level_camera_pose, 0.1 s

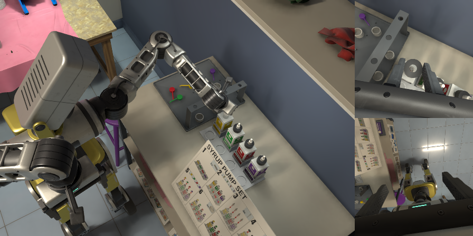R -191 716 233, 0 100 0, -79 0 -62, 110. L 259 1076 757, 46 77 45, 70 0 -71, 36. Base. Camera 1302, 3 84 54, 100 -4 0
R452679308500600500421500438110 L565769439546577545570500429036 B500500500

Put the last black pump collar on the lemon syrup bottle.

L565771439546577545570500429026
